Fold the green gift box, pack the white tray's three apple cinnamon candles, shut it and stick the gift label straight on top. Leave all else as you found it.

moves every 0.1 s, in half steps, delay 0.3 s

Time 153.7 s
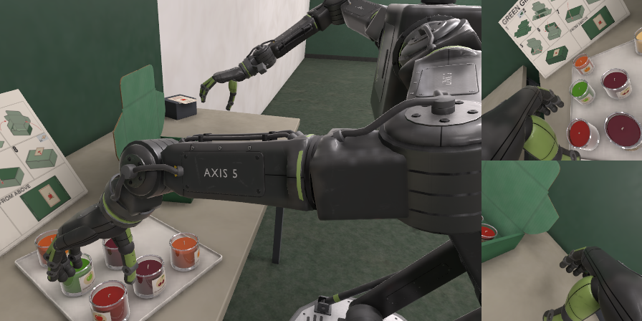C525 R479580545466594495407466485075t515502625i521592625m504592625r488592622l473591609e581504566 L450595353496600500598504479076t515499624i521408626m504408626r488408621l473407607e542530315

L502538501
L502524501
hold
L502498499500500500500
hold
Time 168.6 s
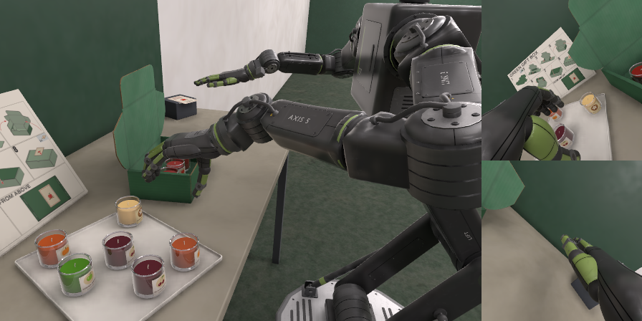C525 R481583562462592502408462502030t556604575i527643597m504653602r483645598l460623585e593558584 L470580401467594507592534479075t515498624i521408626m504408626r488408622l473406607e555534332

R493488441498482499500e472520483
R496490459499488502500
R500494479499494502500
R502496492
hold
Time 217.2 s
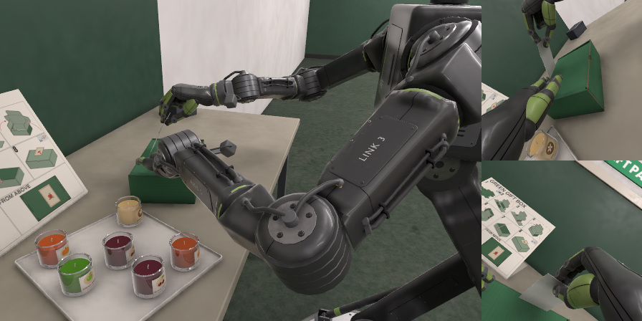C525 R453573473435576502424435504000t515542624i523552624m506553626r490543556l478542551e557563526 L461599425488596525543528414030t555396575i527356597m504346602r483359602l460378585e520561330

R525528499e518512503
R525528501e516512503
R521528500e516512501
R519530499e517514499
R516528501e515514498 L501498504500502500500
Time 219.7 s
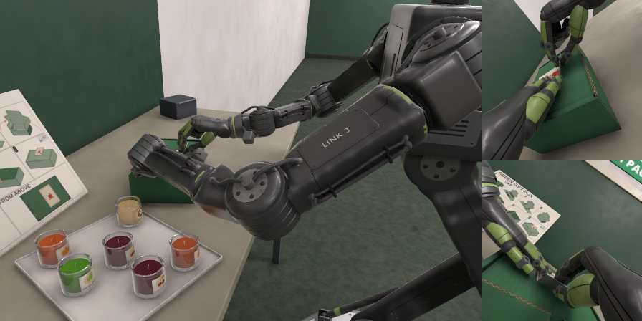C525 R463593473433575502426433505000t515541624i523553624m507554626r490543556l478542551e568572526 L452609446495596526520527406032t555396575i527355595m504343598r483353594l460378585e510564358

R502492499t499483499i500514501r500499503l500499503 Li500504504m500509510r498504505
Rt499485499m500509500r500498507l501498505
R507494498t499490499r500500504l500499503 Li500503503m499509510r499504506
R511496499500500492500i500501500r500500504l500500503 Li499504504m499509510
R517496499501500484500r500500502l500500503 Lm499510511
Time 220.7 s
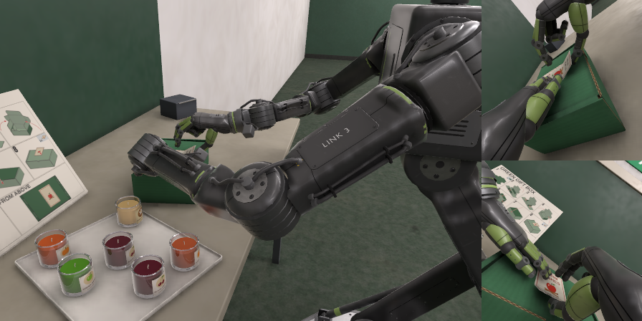C525 R465592473441580502420441505034t516521623i523569625m507570626r490541565l478539558e566569527 L453609446495596527519527406031t555396575i528357597m509345600r483354596l460378585e510564358

R500500500501500498500t501505501 Li498503503m493512512r499505505
Lr500505505
Rt500503500 Lm493511511r500504505
R507498498 Lm492512511
R513496498
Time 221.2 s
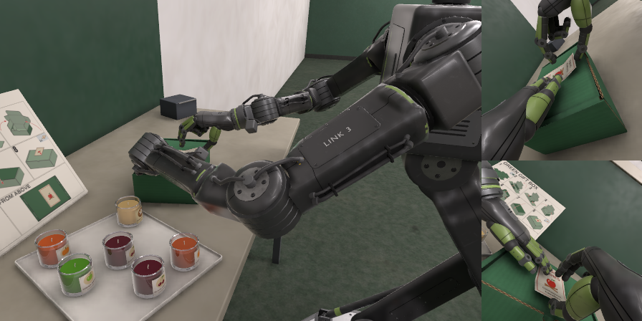C525 R467591473444583502418444505033t515522624i523569625m507570626r490540566l479539559e566568528 L453609446495596527519527406029t555396575i527358598m507346601r481356598l460378585e510564358

R517494499 Lm492512512
R516494501 Lm492512512r501504504
R511496499 Lm492512512
Li499502503m492512512
Lm492513512
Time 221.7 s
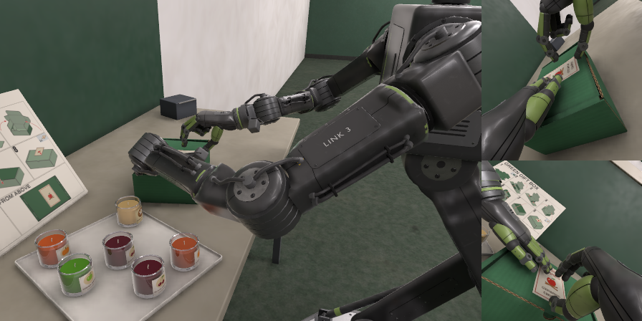C525 R470590473444583502418444505032t515523624i523569625m507570626r490540566l479539559e568568529 L453609446495596527518527406029t555396575i526358598m506346601r481355598l460378585e510564358

Li499502502m492513512
Li499501501m492513512r501503504
Lm492513512
R498500499
Lr502503503
R499500498 Lr502504504
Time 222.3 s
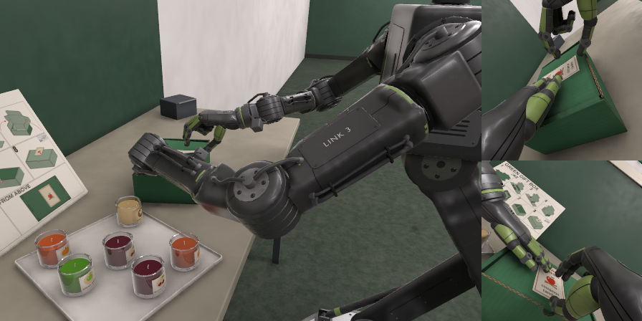C525 R471590473444583502417444505032t515523624i523569625m507570626r490540566l479539559e568568529 L453609446495596527518527406030t555396575i527357598m505346601r482355598l460378585e510564358

Lm492514513r501503503
Lr501503504
Li499501501
R506498516499500502500e510490516
R516496543502498509500e535484536 Lr502505505
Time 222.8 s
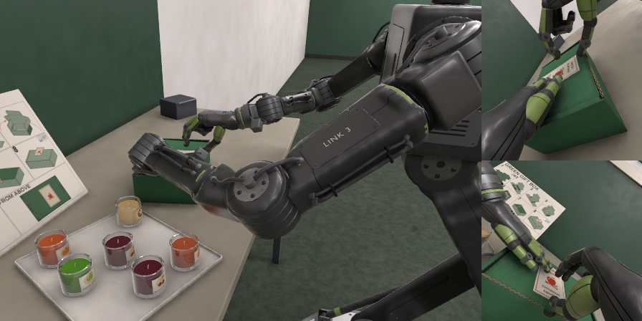C525 R470590473444583502417444505032t515523624i523569625m507570626r490540566l479539559e568568529 L453609446495596527518527406030t555396575i527357597m504346601r482355597l460378585e510564358

R525498562502498513500
R528506565500498513500 Lm492515513
R523520549501498511500 Lr501503503
R512544522
R501554504 L507518490m493515513
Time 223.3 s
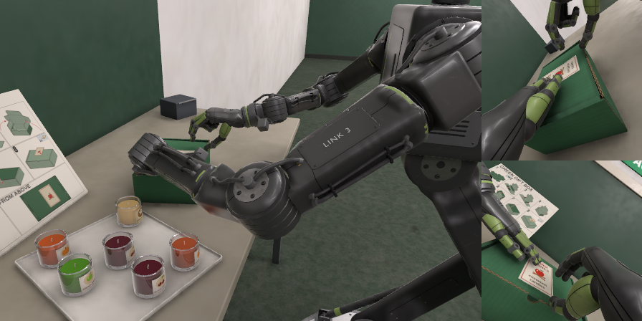C525 R475590484438578502422438503032t515523624i523569625m507570626r490540566l479539559e578566537 L453609446495596527518528406030t555396575i526357597m504346601r483356598l460378585e510564358

R494550498 L523514492489498497500i501500500m493515514
R492534498500500500500e499512489 L541512496i501500500
Rm500499500 L555512498490494497500m496515514r502502502
L564512503493490496500m504513513
L572516505495486496500i500499499m506512512
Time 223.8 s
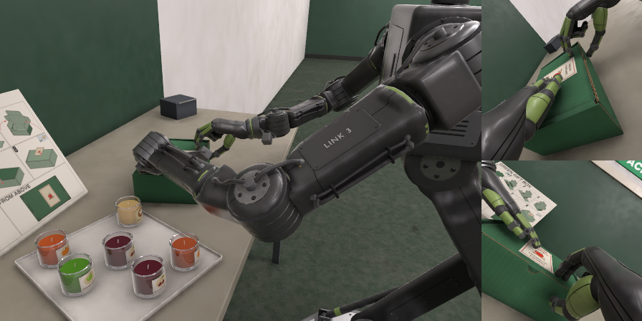C525 R475600487434575502425434502032t515523624i523570625m506571624r490540566l479539559e583569535 L457608447494596526519526405029t555396575i526357597m494348602r482356598l460378585e511565355

Rm500497501 L575516508495482496500m508511512
L574516512495478496500m508511511
Ri501499500 L567514512495478496500m509511511r502500500
Rm500496501 L563512513497478497500m509511511
Rm500496502 L555496506497478497500m509511511r500499499
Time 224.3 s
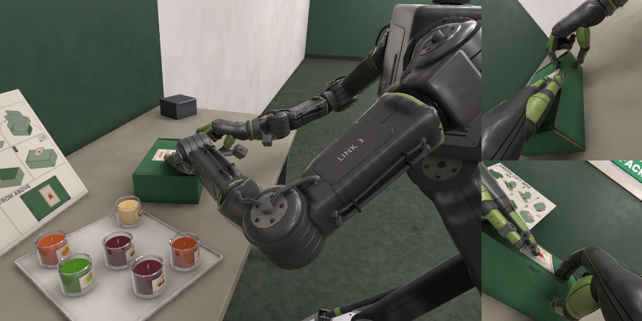C525 R475600487434575502425434502033t515524624i523570625m506572624r490540566l479539559e583570535 L473608449489596525534528410029t555396575i527356596m496348604r483357599l460378585e518570347

L540466493499476498500m506511510r499498498
R502502499m500495502 L525444474500476500500m505508507r498498498
R513472500 L515434457502474501500m502500499
R521440506i499500500 L509440436500474500500m500490491
R527418521m500500499 L507450414500474500500m498490491
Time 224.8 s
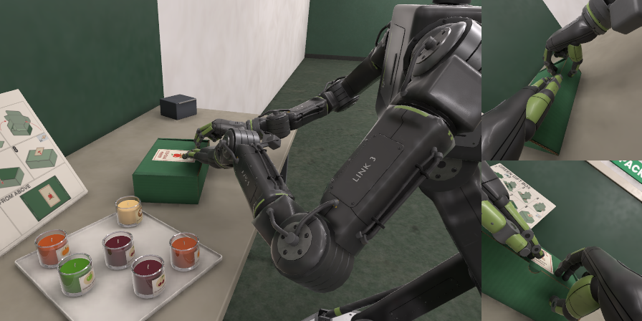C525 R476599487434575502425434502032t515524624i524570625m506572627r490540566l479539559e583569535 L485603448484596524553529420024t555396575i527356596m505359613r483355598l460378585e527578346

R533424550m500502499e530434551 L505456401500474500500m498492492
R534440588m500503499e553418558 L503458401500474500500
R531454612e569414554 L501464413498476499500
R531458618e575414544 L500472431498482499500
R526462606e566424530 L501482456500488500500
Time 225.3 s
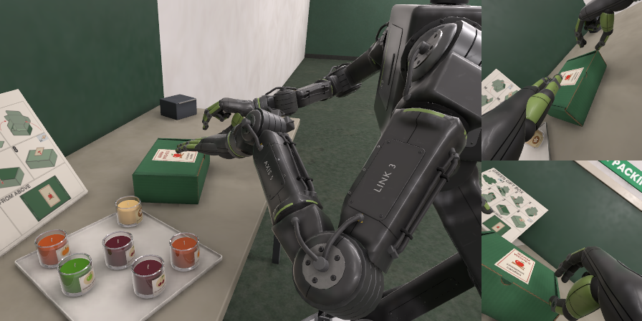C525 R483583498436577502423436502031t515524624i523570625m506569626r490540566l479539559e590555547 L486589426478595520571530436030t555396575i527356596m505347602r482355597l460378585e534574330

R523470584e551440518 L500490479500494500500
R515480553e531460509
R508490523
hold
hold
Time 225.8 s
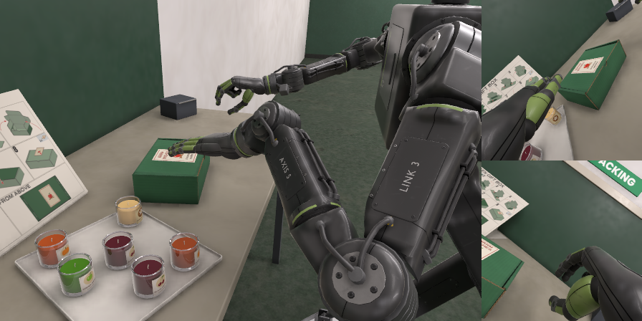C525 R489574523436577502423436502031t515524624i523570625m506570626r490540566l479539559e606537554 L486585416476596518577529443030t555396575i527356596m504346602r482355597l460378585e537570323

Rt500499501i500502501
Rt500492502i500511502m500506501r500499505l500499501
Rt500479502i499521502m499518502r499501525l501497513
Rt500471499i498530499m498529501r498527550l499509538
Rt500474497r498560548l495542546
Ri498514497m499518498r499558527l491561528
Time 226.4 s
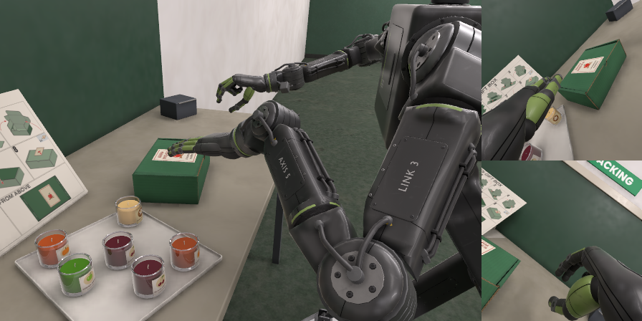C525 R489574523436577502423436502042t515518626i523577627m506574626r490539570l479539560e606536554 L486585416476596517577529443030t555396575i527356596m504346602r482355597l460378585e537570323

Rt500493498r499539504l492552504
Rr500516498l499526494
Rl501510495
Rl501504498
hold
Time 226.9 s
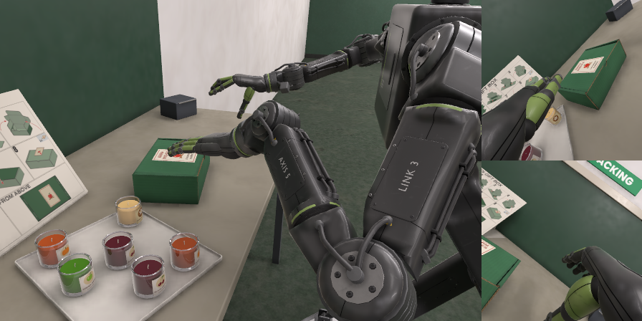C525 R489574523436577502423436502096t515489623i521605624m505605626r488602623l470598606e606536554 L486585416476596517577529443030t555396575i527356596m504346602r482355597l460378585e537570323

Rr500501500
hold
hold
hold
hold
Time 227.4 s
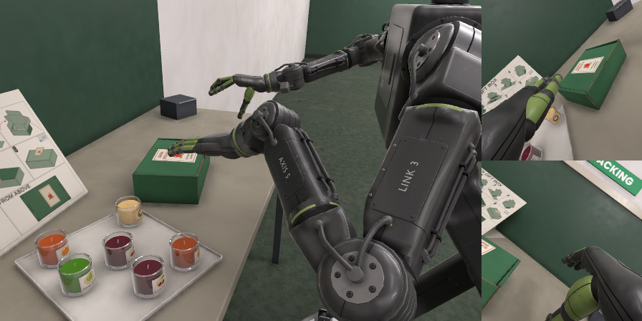C525 R489574523436577502423436502096t515488623i521604625m505606626r488607622l472604602e606536554 L486585416476596517577529443030t555396575i527356596m504346602r482355597l460378585e537570323

hold
hold
hold
hold
hold
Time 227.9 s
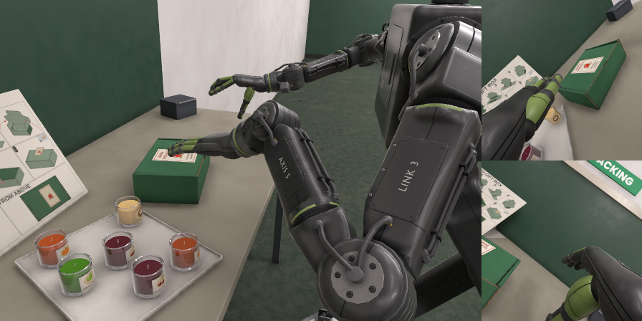C525 R489574523436577502423436502096t515488623i521604625m505606626r488607622l472604602e606536554 L486585416476596517577529443030t555396575i527356596m504346602r482355597l460378585e537570323

done
